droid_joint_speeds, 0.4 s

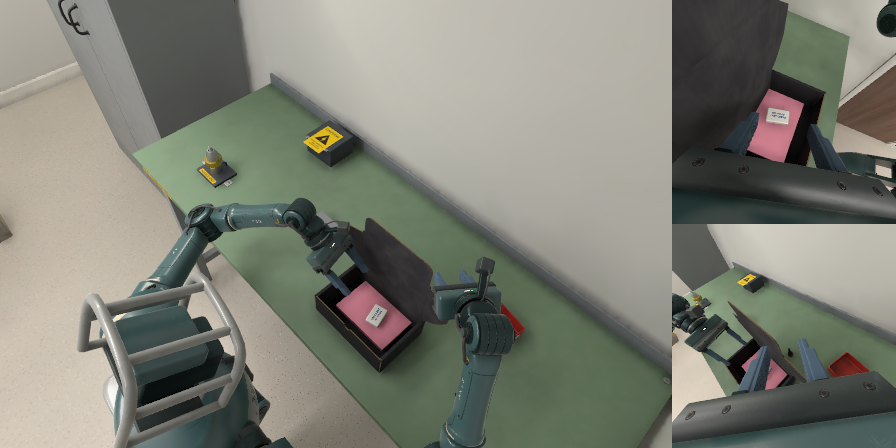R joints 87 38 -27 85 -93 94 -9, 548 -199 337, 53 64 -56, 78 -62 3, 40. L joints 82 34 -60 100 -80 68 -14, 484 2 162, 15 -74 -65, -98 -20 0, 68. Torso joints 279. Base. Camera 50 -397 1136, 42 45 -79, 73 -68 0

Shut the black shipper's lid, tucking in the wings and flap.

[0.04, -0.17, 0.02, -0.46, 0.30, 0.16, -0.60, 0.64, 0.14, 0.15, 0.32, -0.47, 0.53, 0.48, -0.63, 0.38, 0.000, 0.000, 0.000, 0.000]
